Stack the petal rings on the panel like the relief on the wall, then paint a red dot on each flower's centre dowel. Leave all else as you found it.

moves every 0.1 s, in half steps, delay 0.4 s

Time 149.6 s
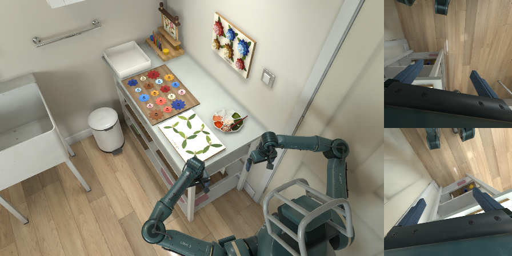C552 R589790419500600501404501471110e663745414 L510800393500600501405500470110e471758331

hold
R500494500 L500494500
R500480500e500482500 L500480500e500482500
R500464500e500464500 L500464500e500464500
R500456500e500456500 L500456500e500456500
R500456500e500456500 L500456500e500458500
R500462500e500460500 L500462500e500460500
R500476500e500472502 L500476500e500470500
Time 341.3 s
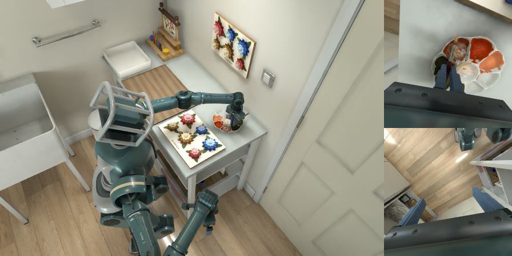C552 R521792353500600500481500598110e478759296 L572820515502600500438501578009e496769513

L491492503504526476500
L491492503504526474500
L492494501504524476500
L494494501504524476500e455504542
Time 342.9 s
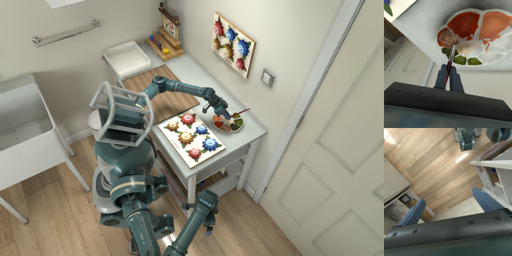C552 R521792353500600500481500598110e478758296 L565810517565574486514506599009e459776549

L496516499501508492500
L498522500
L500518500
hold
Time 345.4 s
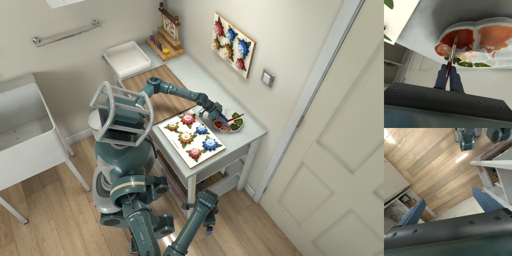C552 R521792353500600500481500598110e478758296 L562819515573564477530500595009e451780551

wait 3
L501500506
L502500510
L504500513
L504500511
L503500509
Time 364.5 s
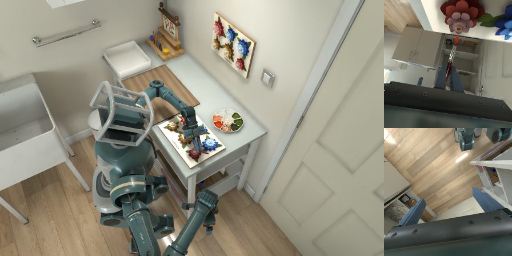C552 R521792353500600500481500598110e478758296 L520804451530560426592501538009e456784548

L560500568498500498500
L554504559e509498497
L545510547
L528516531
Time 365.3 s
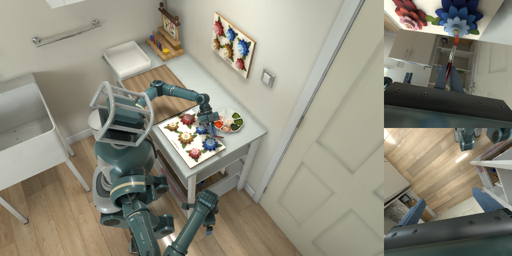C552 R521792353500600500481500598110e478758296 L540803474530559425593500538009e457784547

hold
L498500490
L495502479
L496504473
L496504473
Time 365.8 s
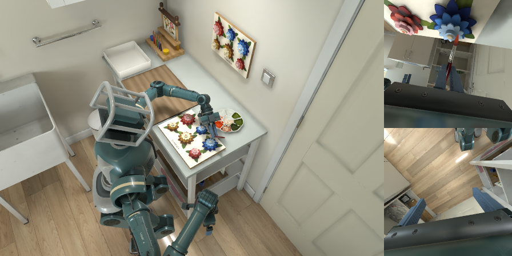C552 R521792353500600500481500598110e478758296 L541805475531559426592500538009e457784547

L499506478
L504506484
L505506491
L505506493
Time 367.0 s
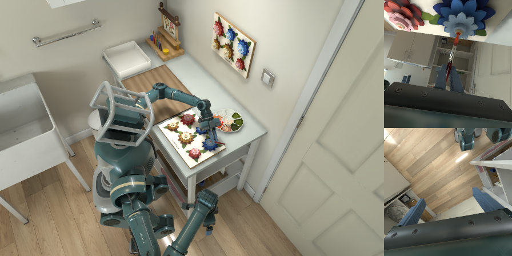C552 R521792353500600500481500598110e478758296 L541807467531559425592500538009e461786545

L505466507501494504500
L510470512503488507500
L515486521504480511500
L520502527504472515500
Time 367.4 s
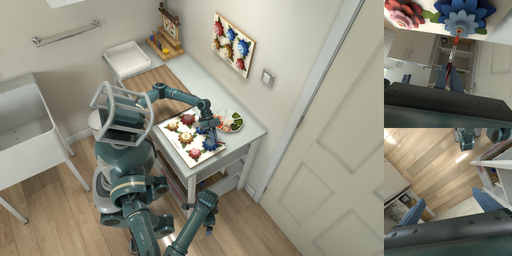C552 R521792353500600500481500598110e478758296 L541804467531559425592501539009e461785545

L524508530504468517500e501480504
L525510532505466519500e506476503
L525508532505466519500
L523508532505468517500
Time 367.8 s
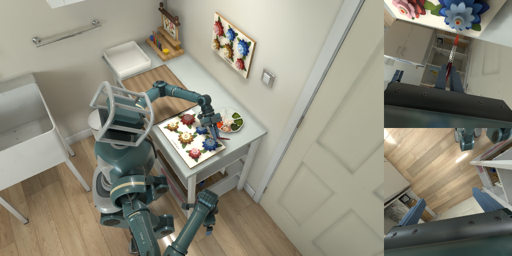C552 R521792353500600500481500598110e478758296 L544801471537563432585507552009e462782546

L523510532505468517500
L523510532505466519500
L523510532505466519500
L521508532505468517500
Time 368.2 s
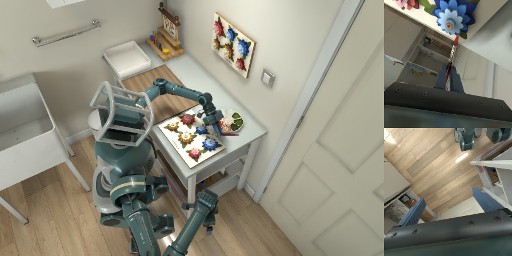C552 R521792353500600500481500598110e478758296 L550802478543571444567516572009e463778546

L521508534505468519500
L521508534505466519500
L521508532505466517500
L519508531505468517500
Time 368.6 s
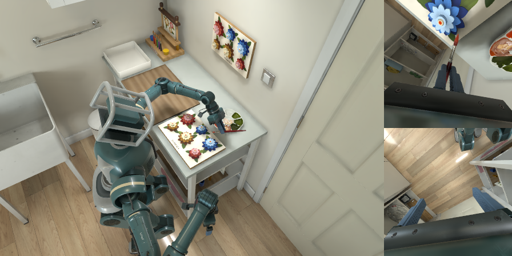C552 R521792353500600500481500598110e478758296 L554804484545578457547520586009e465776545

L519508533505466519500
L521508534505466519500
L519510531505468517500
L519508531505468517500
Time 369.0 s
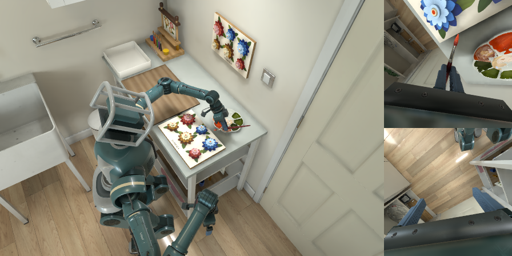C552 R521792353500600500481500598110e478758296 L559806493542586473518522596009e471773542

L519508531505466519500
L519506531505466519500
L517508531507468517500e529480472
L517506531507468517500
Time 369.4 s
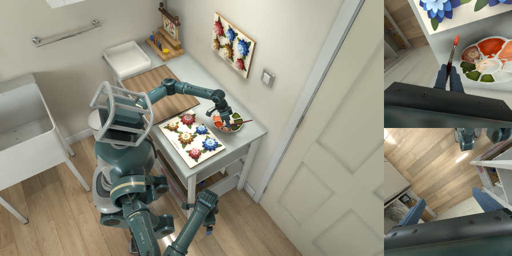C552 R521792353500600500481500598110e478758296 L563808500535593486490519598009e477771537

L517506531505466519500
L517508531505466517500
L516512529506470515500
L514516524504474515500
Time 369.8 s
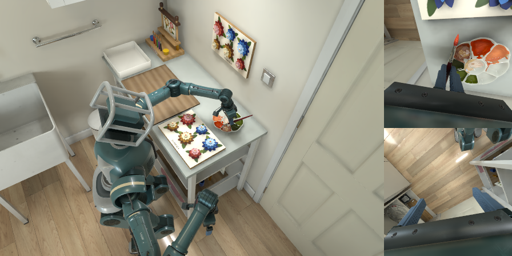C552 R521792353500600500481500598110e478758296 L567810507523597497463512592009e484767530

L511534518502480510500
L506554511503488507500
L503564507502494502500
L502562502
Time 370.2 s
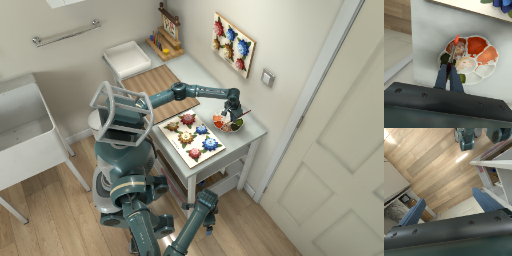C552 R521792353500600500481500598110e478758296 L571812513510599504441503581009e492765520

L500546498
L500528498
L500512500
hold
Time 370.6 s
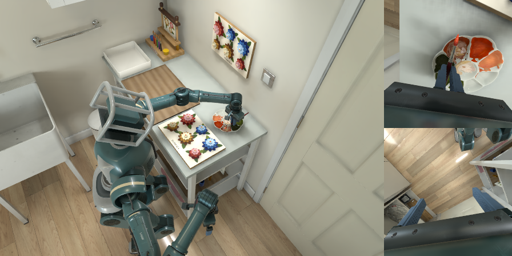C552 R521792353500600500481500598110e478758296 L572825515507600505436500577009e493771516

hold
L500500500500500500513
hold
hold
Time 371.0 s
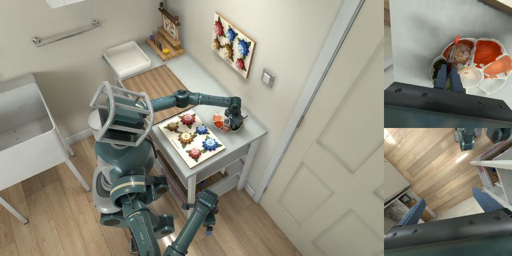C552 R521792353500600500481500598110e478758296 L572829515507600505436500577009e493773516

hold
L500494500
L500482500
L498458500
L496432497
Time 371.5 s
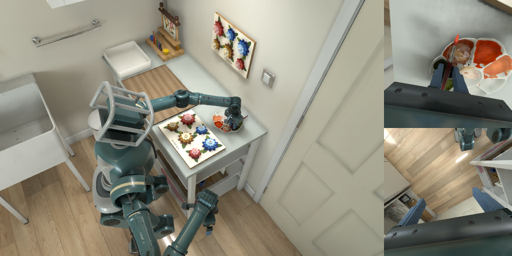C552 R521792353500600500481500598110e478758296 L572829515507600505436500577022e493773516

L483420489500500502528e491458519
L463424476497500504500
L443436465497500504500
L430450455497500506500
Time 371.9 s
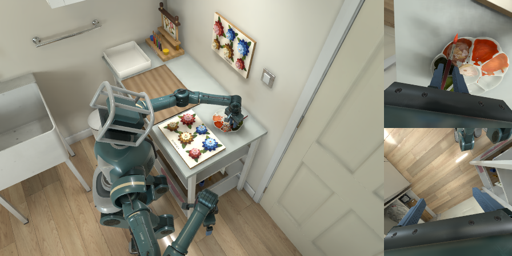C552 R521792353500600500481500598110e478758296 L571822515507600505436500577022e493769517

L425458450495500505500
L423460448495500505500
Re500500500 L423462450497500506500e476488527
L427464450495500505500e478482523
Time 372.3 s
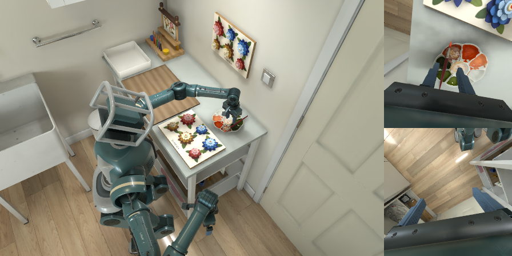C552 R521792353500600500481500598110e478758296 L562806508505600504436500577050e487763526

L441470461495500505500e483474516
L462480474e491480509
L478490484e495486503
Le500496500
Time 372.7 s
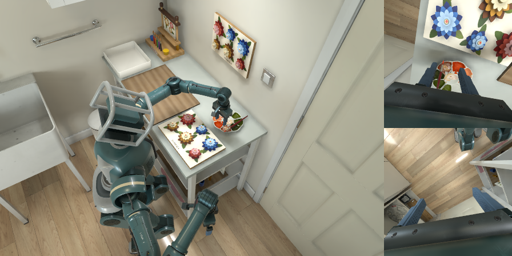C552 R521792353500600500481500598110e478758296 L548799498503600502436500577050e483762532

L498500500500500502500
L500500500
hold
hold
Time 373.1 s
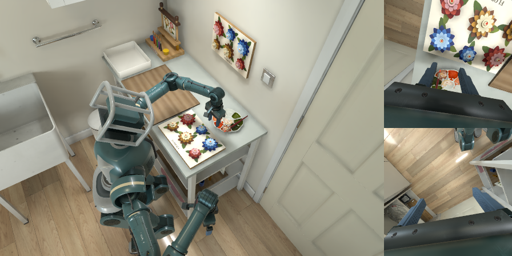C552 R521793353500600500481500598110e478759296 L538794492501600500436500577050e480758535

hold
hold
hold
hold
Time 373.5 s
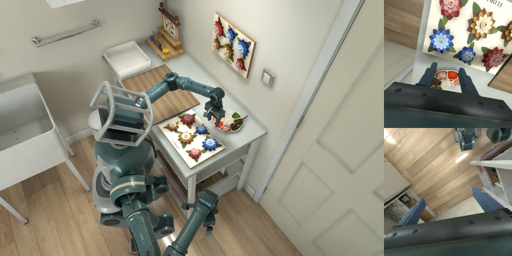C552 R521792353500600500481500598110e478758296 L538794492500600500436500577050e480758535

hold
hold
hold
hold
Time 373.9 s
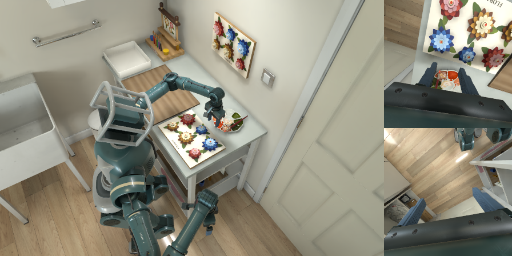C552 R521792353500600500481500598110e478758296 L538794492500600500436500577050e480758535

hold
hold
hold
hold
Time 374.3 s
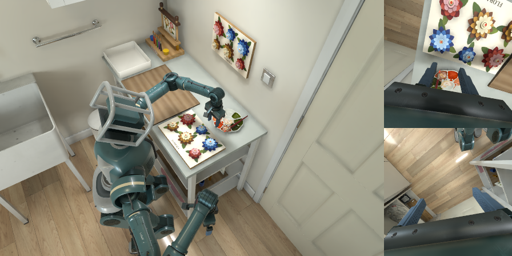C552 R521792353500600500481500598110e478758296 L538794492500600500436500577050e480758535

done
